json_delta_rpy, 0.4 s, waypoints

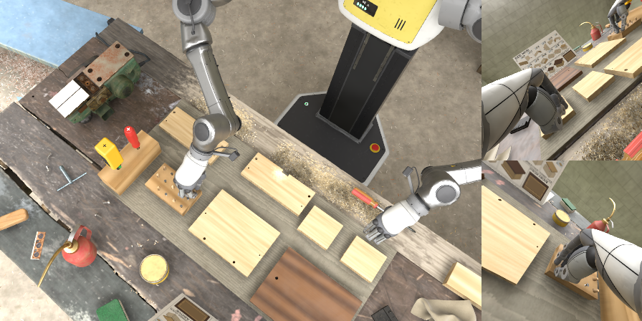R 733 -168 859, 1 0 -100, 100 -1 1, 4, tips 17 40 134, 26 60 136, 7 61 135, -11 43 71. L 530 307 873, 29 -18 -94, -91 25 -33, 0, tips 23 -48 87, 19 -51 134, 7 -47 80, -10 -43 71. Base. Camera 999 182 2055, -33 -23 -92, -61 79 2

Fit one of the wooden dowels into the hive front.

{"right": {"position": {"x": 0.0, "y": 0.2, "z": 3.9}, "grip": 0.00, "thumb": {"thumb_x": 0.2, "thumb_y": 2.2, "thumb_z": -0.3}, "index": {"index_x": -0.3, "index_y": -4.2, "index_z": -0.7}, "middle": {"middle_x": 0.0, "middle_y": -3.1, "middle_z": -0.2}, "ring": {"ring_x": 0.0, "ring_y": 0.0, "ring_z": -0.7}}, "left": {"thumb": {"thumb_x": 0.3, "thumb_y": -0.1, "thumb_z": 0.0}, "index": {"index_x": -0.2, "index_y": -0.8, "index_z": 0.6}, "middle": {"middle_x": 0.0, "middle_y": 0.0, "middle_z": -0.1}, "ring": {"ring_x": 0.0, "ring_y": 0.4, "ring_z": 0.0}}}
